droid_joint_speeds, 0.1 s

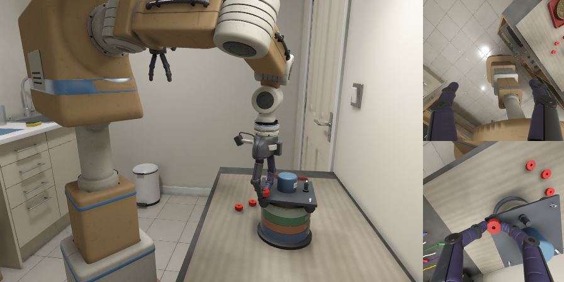R joints 74 80 -95 109 -71 -9 105, 266 -483 167, 0 0 -100, 98 21 0, 17, tips 0 -17 146, 0 17 146. L joints 127 13 -96 105 -83 36 -88, 327 117 444, 0 0 -100, 0 -100 0, 126, tips 0 75 146, 0 -74 147. Torso joints 672. Base. Camera -247 -875 467, 63 73 -25, 76 -65 -2

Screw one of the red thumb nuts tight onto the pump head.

[0.00, 0.00, 0.00, 0.00, 0.00, 0.00, 0.00, 0.89, 0.000, -0.066, 0.020, 0.000, 0.090, 0.030, 0.00, 0.00, 0.00, 0.00, 0.00, 0.00, 0.00, 0.00, 0.000, 0.000, 0.000, 0.000, 0.000, 0.000, 0.000, 0.000, 0.000, 0.00]
